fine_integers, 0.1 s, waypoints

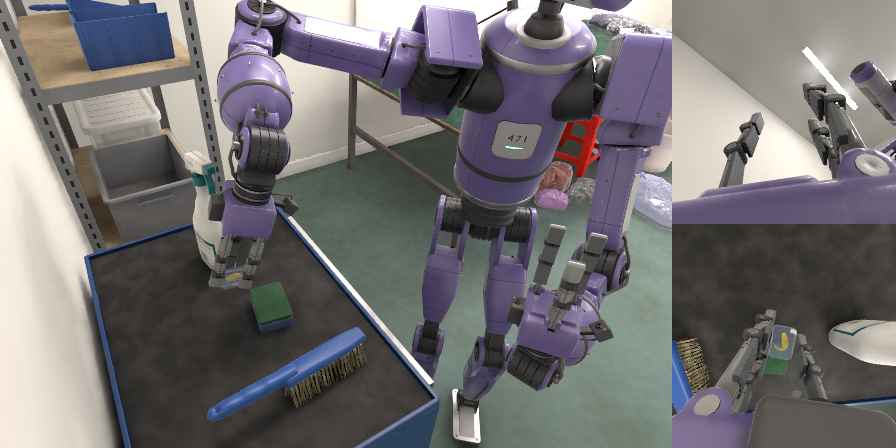R 472 -496 115, 16 -29 -94, -87 -49 0, 36. L 468 48 261, -1 -3 100, -98 18 0, 64. Camera 1006 -161 680, -77 -20 -61, -25 97 0
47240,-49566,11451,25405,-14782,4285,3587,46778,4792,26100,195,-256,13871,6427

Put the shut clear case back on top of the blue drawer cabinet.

46314,-52755,7141,25618,-14493,4296,3058,46765,4831,26083,210,-290,13868,6425
